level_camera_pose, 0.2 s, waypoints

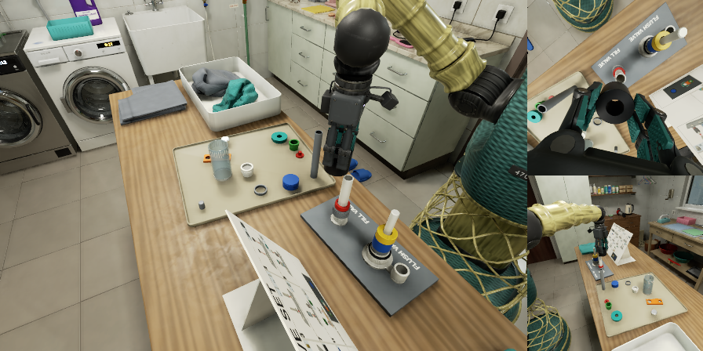R 153 383 493, 0 100 0, -42 0 -91, 54. Camera 612, -2 67 74, 100 3 0
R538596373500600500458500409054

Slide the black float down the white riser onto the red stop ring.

R542597371500600500458500409044
